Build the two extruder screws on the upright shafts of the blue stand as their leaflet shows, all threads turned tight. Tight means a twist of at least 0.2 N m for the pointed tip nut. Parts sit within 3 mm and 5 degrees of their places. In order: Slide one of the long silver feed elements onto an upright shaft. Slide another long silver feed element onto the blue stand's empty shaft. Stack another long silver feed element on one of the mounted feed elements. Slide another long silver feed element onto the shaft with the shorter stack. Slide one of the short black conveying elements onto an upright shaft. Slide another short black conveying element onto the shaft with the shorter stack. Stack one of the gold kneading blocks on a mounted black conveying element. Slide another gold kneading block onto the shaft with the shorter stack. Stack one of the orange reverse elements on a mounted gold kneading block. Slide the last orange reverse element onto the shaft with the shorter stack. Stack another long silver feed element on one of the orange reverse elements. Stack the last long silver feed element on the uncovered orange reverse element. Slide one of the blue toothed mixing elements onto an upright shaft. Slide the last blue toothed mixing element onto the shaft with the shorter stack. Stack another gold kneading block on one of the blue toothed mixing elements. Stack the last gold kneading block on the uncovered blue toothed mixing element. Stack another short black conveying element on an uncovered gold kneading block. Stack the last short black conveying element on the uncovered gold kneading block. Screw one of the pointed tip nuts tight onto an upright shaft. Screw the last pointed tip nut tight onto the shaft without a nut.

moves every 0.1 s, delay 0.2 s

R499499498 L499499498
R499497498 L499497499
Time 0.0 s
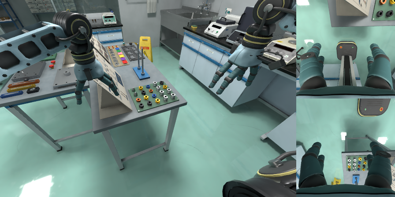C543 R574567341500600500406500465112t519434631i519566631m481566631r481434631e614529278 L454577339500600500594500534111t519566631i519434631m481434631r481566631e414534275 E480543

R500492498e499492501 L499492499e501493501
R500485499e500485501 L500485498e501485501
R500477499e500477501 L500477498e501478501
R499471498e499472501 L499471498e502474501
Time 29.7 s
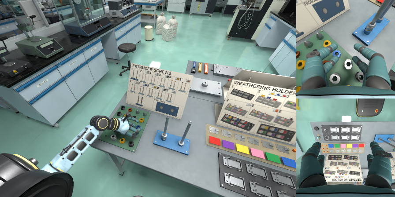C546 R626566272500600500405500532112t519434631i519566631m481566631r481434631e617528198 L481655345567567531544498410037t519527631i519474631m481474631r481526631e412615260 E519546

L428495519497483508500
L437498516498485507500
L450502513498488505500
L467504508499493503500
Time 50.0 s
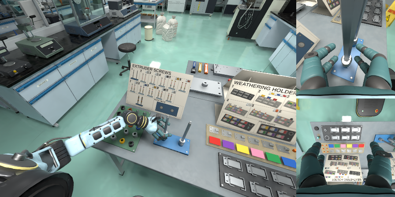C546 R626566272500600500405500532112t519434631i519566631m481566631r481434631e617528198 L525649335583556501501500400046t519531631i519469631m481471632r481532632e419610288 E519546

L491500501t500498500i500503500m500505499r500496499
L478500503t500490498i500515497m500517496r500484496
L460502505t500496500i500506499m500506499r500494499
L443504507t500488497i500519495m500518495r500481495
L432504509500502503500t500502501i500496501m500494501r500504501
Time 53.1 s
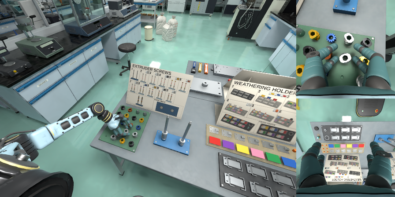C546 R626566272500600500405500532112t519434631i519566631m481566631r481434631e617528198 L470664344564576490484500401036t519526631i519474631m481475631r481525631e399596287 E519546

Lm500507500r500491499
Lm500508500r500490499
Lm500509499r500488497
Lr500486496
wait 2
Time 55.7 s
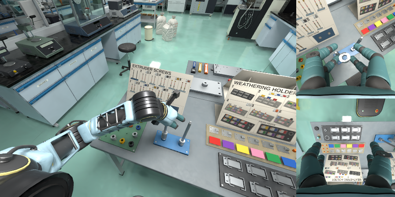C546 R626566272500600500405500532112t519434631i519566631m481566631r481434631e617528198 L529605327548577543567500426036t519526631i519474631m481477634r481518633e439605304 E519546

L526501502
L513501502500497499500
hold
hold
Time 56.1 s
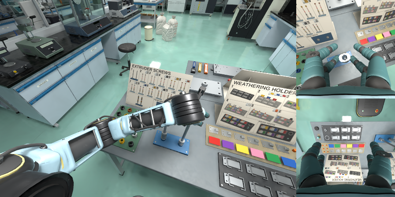C546 R626566272500600500405500532112t519434631i519566631m481566631r481434631e616528198 L546602328538577552580501440036t519526631i519474631m481477634r481518633e461601306 E519546

hold
hold
L499500499
hold
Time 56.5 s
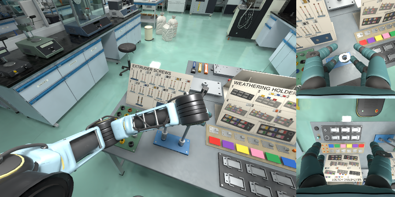C546 R626566272500600500405500532112t519434631i519566631m481566631r481434631e617528197 L548603328538577552580500440036t519526631i519474631m481477634r481518633e462601306 E519546

hold
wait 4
L498501498500499500500
L498503497500497500500
L498504497500497500500
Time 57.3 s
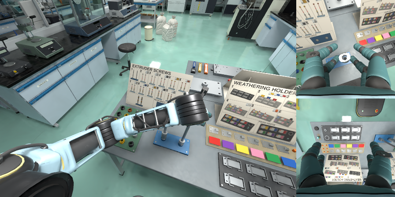C546 R626566272500600500405500532112t519434631i519566631m481566631r481434631e617528198 L548603328538577552580500440036t519526631i519474631m481477634r481518633e462601306 E519546

L499504498500497500500
L499506499
L499510500
L498512500
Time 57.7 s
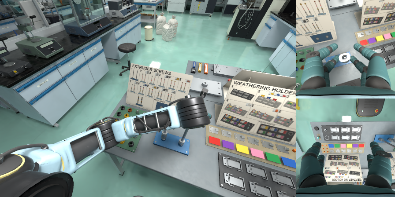C546 R626566272500600500405500532112t519434631i519566631m481566631r481434631e617528198 L548605328536577553582500443036t519526631i519474631m481477634r481518633e462602305 E519546

L498512499
L498512499500499500500
L499514499
L499519499500499500500
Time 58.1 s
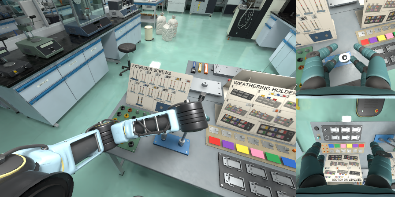C546 R626566272500600500405500532112t519434631i519566631m481566631r481434631e617528197 L548609328536577553583500444036t519526631i519474631m481477634r481518633e461603304 E519546

L498524499501499499500e490507496
L497527498507499495500e481510494
L496529497513500491500e474513491
L496529496517500488500
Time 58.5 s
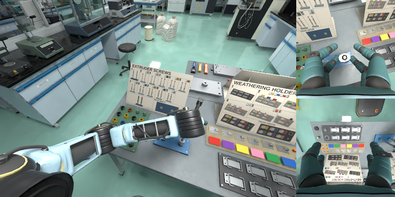C546 R626566272500600500405500532112t519434631i519566631m481566631r481434631e617528198 L548617328536576554584500445036t519526631i519474631m481477634r481518633e459605302 E519546

L496531496517501488500e473518480
L497542497511501492500e479520473
L497553498e486522467
L498551499502500499500e493517472
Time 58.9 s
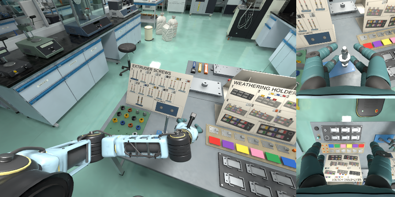C546 R626566272500600500405500532112t519434631i519566631m481566631r481434631e617528198 L547628327545559568584500445036t519526631i519474631m481477634r481518633e449611298 E519546

L498541499e497513476
L498529499e499509480
L498522499e500507485
L498514499
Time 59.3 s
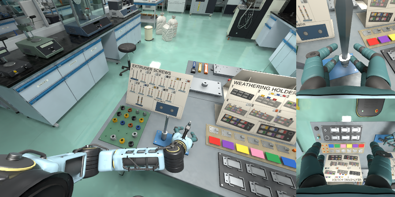C546 R626566272500600500405500532112t519434631i519566631m481566631r481434631e617528198 L547645327545556569584500445036t519526631i519474631m481477634r481518633e446617287 E519546

L498508499
hold
hold
hold
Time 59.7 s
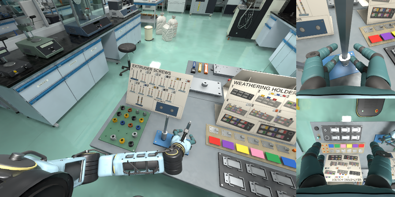C546 R626566272500600500405500532112t519434631i519566631m481566631r481434631e617528198 L547650327546556569583500445036t519526631i519474631m481477634r481518633e445619283 E519546

Lm500505499r500499499
L499500500m500499500r500501500
Lt500502500i500498500m500498500r500502500
Lt500505500i500495500m500495500r500503500
Lt500507500i500493500m500488498r500512499
Lt500502500i500497501m500491498r500513499
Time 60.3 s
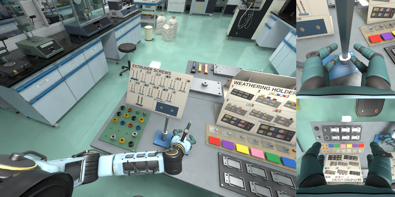C546 R626566272500600500405500532112t519434631i519566631m481566631r481434631e617528198 L547650327546556569584500445037t519527631i519474631m481476634r481520633e446619283 E519546

Lm500496498r500508499
Li500501500
Lm500502499r500500499
Lr500499499
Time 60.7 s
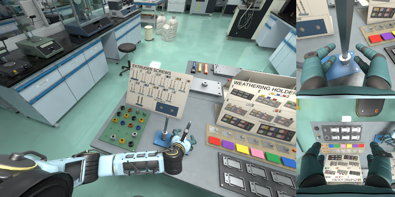C546 R626566272500600500405500532112t519434631i519566631m481566631r481434631e617528198 L547650327545556569584500445046t519531631i519469631m481467632r481531632e446619283 E519546

hold
L498499500
L498498500
L497498500
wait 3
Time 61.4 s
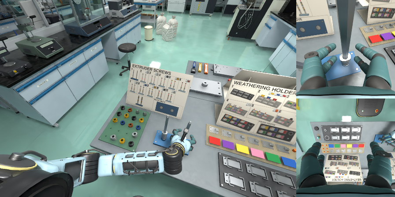C546 R626566272500600500405500532112t519434631i519566631m481566631r481434631e617528198 L547649327546556569583500445044t519531631i519470631m481469631r481530631e445619283 E519546

L490495489499497500500t500496500i500504500m500504500r500496500
L480490479498494500500t500493499i500509499m500510498r500491499
L461487476496490500500t500497500i500503500m500504500r500497500e478508473
L444487483495486501500t500492498i500512497m500512497r500489497
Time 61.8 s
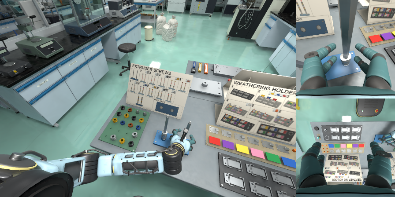C546 R626566272500600500405500532112t519434631i519566631m481566631r481434631e617528198 L546649326545556569584500446043t519530631i519470631m481470631r481530631e445619283 E519546

L432491499494483501500t500501500i500498500m500498500r500502500
L429495514494483501500i500497501m500497501r500503501
L431499527494483501500t500504501e464494485
L433502534494483502500e468492489
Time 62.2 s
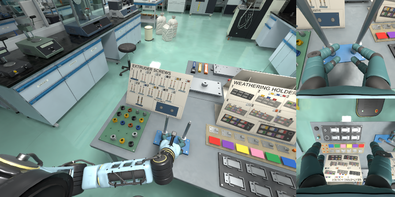C546 R626566272500600500405500532112t519434631i519566631m481566631r481434631e617528198 L528645321534561572591497459027t519523630i519479630m481479630r481522629e434621274 E519546

L437504540494482502500e477494488
L440506545494482502500m500499500e484495494
L442508549494482501500e489495501
L444509551494483501500e491495510
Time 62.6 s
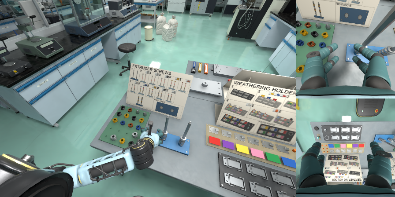C546 R626566272500600500405500532112t519434631i519566631m481566631r481434631e617528198 L504645332519567572598496478036t519527631i519474631m481474631r481526631e421618270 E519546

L445510552495483501500e493494515
L446510552494483501500e496494518
L446509552494483501500e500494520
L445509552494483501500e503494522
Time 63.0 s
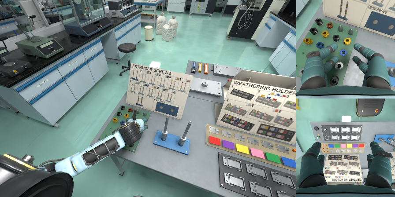C546 R626566272500600500405500532112t519434631i519566631m481566631r481434631e617528198 L484649350503573568600496500036t519527631i519474631m481473631r481526631e417616272 E519546

L446509552494483501500e506493524
L448510550494484501500e508493526
L456510542495486501500e509493524
L466509531497490501500
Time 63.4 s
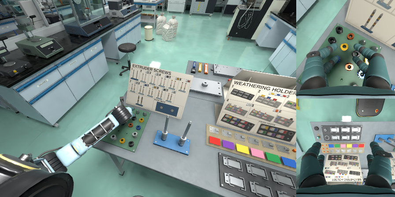C546 R626566272500600500405500532112t519434631i519566631m481566631r481434631e617528198 L464653369489578561598498521036t519527631i519474631m481473631r481526631e418614280 E519546

L479506519499494500500
L488503509500497500500
hold
hold
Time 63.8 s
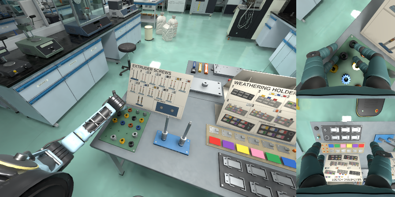C546 R626566272500600500405500532112t519434631i519566631m481566631r481434631e617528197 L451656382480581555594500534036t519527631i519474631m481473631r481526631e421612287 E519546

L499500500
hold
hold
hold
hold
